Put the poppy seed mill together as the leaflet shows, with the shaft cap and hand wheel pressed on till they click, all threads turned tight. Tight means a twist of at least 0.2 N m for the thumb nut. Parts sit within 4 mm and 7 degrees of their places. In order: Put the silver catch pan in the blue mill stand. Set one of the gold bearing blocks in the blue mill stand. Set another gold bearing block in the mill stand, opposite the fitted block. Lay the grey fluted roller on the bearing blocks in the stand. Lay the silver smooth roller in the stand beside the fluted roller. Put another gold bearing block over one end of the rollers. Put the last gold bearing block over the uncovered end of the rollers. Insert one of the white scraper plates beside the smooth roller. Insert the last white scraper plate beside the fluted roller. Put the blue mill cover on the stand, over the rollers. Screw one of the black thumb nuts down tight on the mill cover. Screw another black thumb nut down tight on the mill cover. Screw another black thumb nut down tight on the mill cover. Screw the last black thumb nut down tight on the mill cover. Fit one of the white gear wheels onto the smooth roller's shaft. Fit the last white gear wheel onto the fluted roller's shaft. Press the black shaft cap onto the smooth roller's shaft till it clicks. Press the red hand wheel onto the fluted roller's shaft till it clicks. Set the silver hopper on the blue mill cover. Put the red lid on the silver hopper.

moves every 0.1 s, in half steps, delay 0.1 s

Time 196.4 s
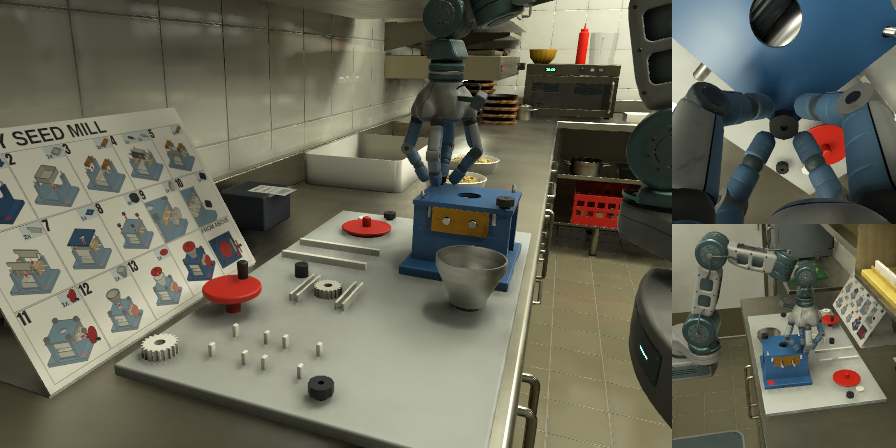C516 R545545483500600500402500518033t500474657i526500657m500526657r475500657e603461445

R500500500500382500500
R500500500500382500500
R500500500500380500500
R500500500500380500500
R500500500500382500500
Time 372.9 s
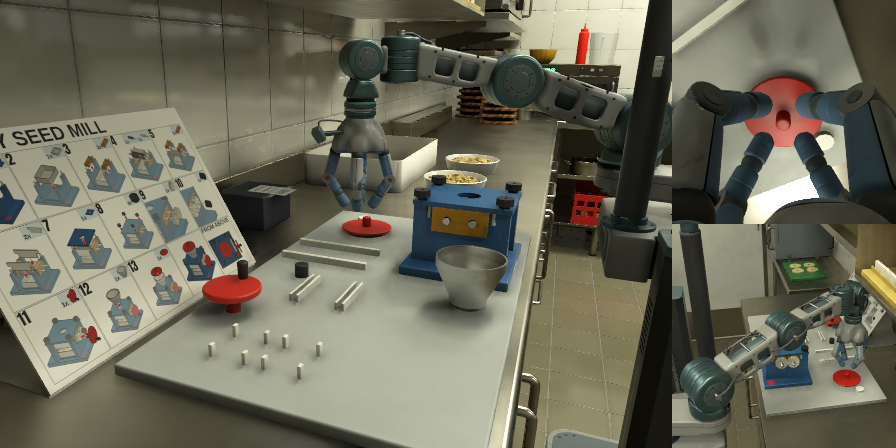C516 R507563496500600500514500599036t500473657i527500657m500527657r473500658e576506499

B435500499
B438500498
B442500499
B447500499
B454500499
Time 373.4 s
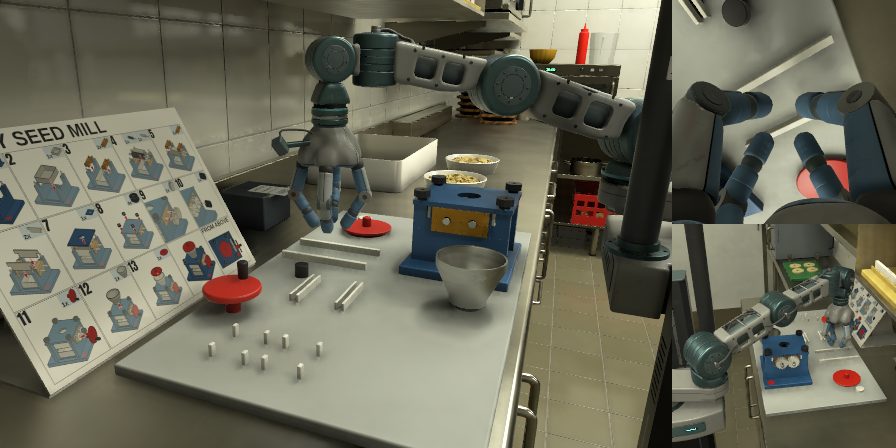C516 R494562465500600500514500599036t500473657i527500657m500527657r473500658e563506468

B462500499
B471500500
B480500500
B489500500
hold
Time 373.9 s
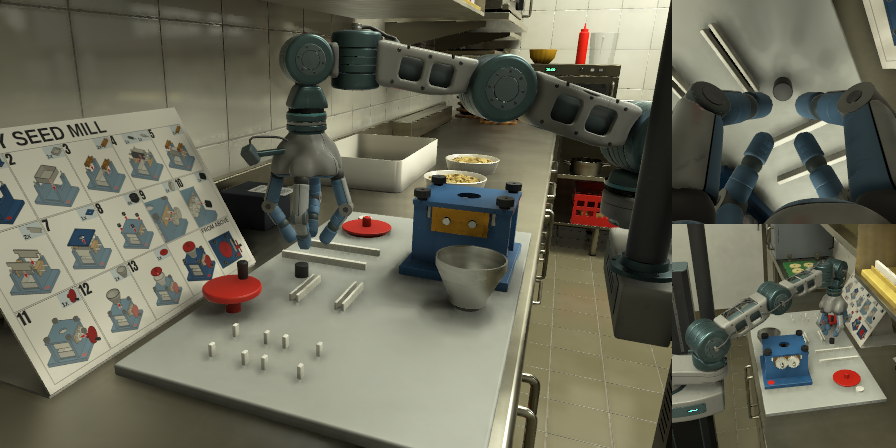C516 R487562449501600500514500599036t500473657i527500657m500527657r473500658e558507455

hold
hold
hold
R497506498
R495514497
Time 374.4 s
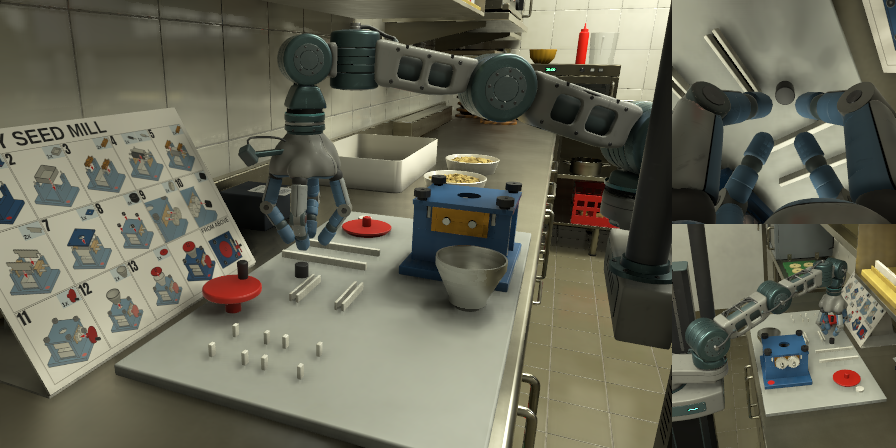C516 R487563449500600500514500599036t500473657i527500657m500527657r473500658e557507455

R492530495
R492542495
R495546497
R498540499499498502500
R500528500
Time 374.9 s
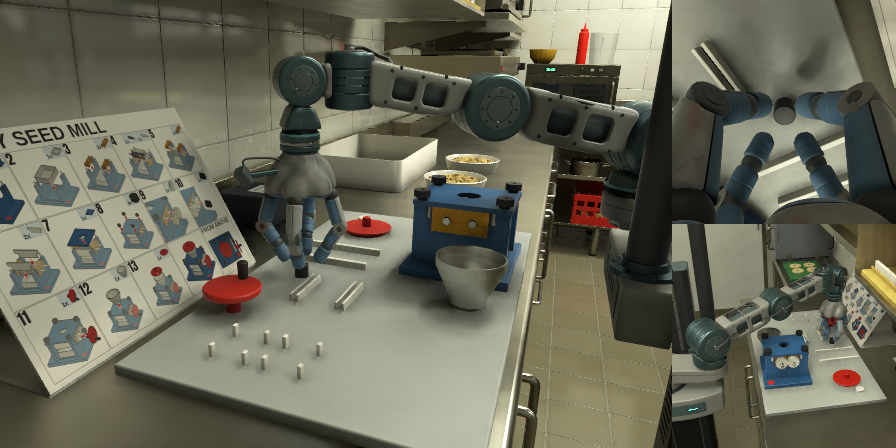C516 R485572448501600500514500599036t500473657i527500657m500527657r473500658e556516455

R501514498
R501506498
hold
hold
hold
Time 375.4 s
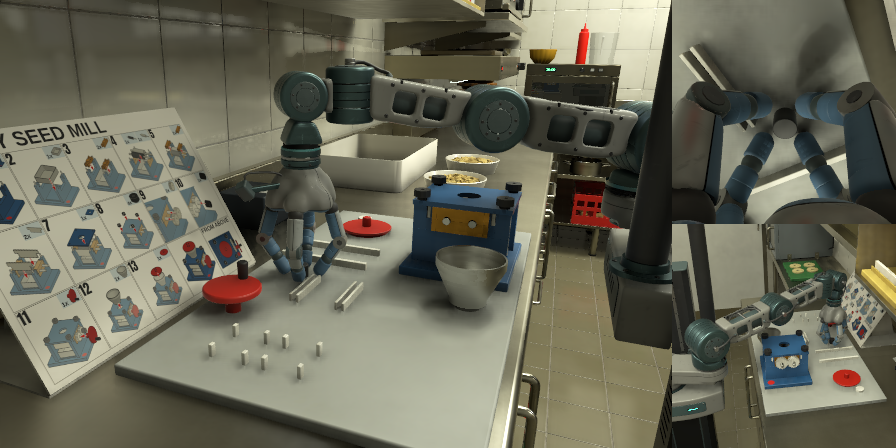C516 R485575448500600500513500599036t500473657i527500657m500527657r473500658e556518456

Rt500505500i495500500m500495500r505500500
hold
Rt500505500i495500500m500495500r505500500
R500500500t500505500i495500500m500495500r505500500
Rt500505500i495500500m500495500r505500500
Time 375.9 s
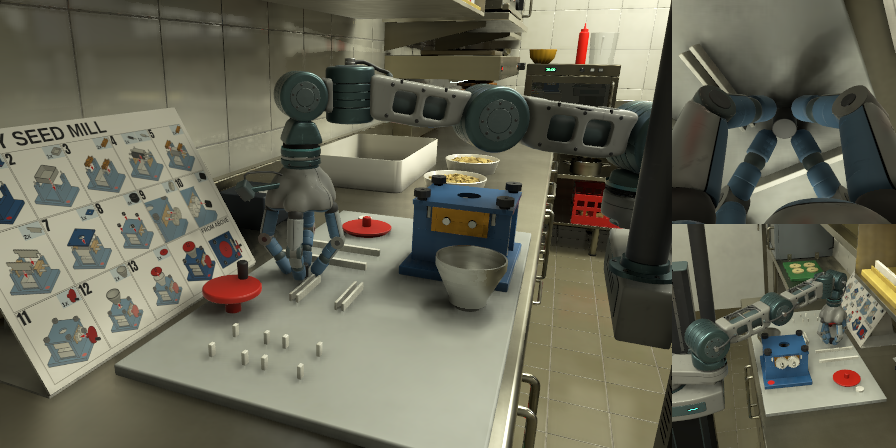C516 R485575448500600500513500599025t500478657i522500658m500522658r478500658e556518456

Rt500505500i495500500m500495500r505500500
Rt500505500i495500500m500495500r505500500
Rt500501499i498500499m500498499r502500499
Rt500509495i485500492m500485492r515500492
Rt500518489i473500483m500472483r527500483
